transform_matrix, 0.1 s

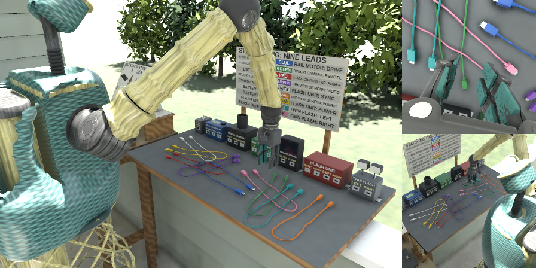R 695 -378 112, -1 1 -100, 2 100 0, 40. Base. Camera -338 -1051 739, 64 67 -38, 71 -70 -2
matrix: -1.000 0.016 -0.007 0.695 0.016 1.000 0.005 -0.378 0.007 0.005 -1.000 0.112; gripper: 0.040
base: 0.000 0.000 0.000

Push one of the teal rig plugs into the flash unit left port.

matrix: -1.000 0.017 -0.004 0.702 0.017 1.000 -0.002 -0.442 0.004 -0.002 -1.000 0.091
